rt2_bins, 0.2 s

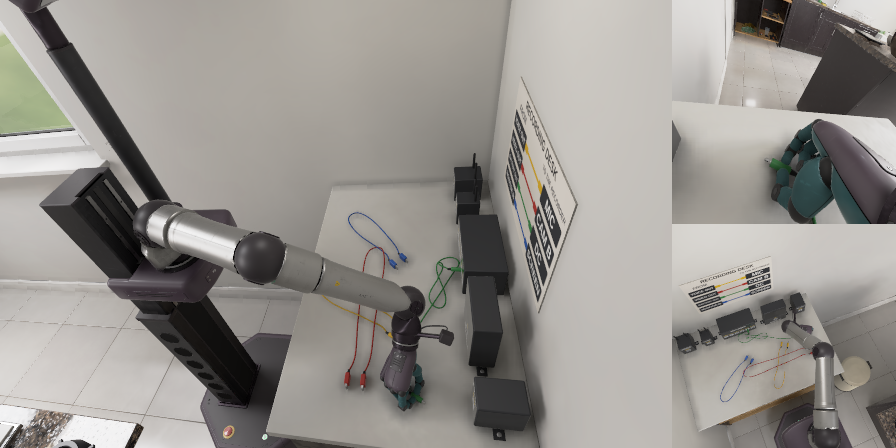R 659 -207 -2, 26 -14 -96, -48 -87 0, 0, tips 18 35 106, 19 55 109, 7 44 65, -9 41 57, -21 41 52. Base. Camera 693 -554 911, -24 70 -68, 97 16 -18

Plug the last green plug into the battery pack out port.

0 128 128 128 128 128 128 255 128 128 128 128 128 128 128 129 127 127 129 128 128 129 127 128 128 128
